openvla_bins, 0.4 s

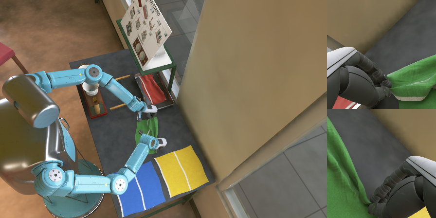R -35 238 1571, -19 52 83, 90 -24 36, 0, tips 14 28 123, 20 41 122, 4 41 122. L -83 48 1644, -10 49 87, -92 29 -27, 0, tips 14 -44 122, 22 -54 125, 3 -53 124. Base. Camera 1500, 10 -50 -86

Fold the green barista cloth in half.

128 128 128 128 128 128 0 128 128 128 128 128 128 128 128 128 112 136 133 128 128 128 0 128 128 128 128 128 128 128 128 128 128 128 128
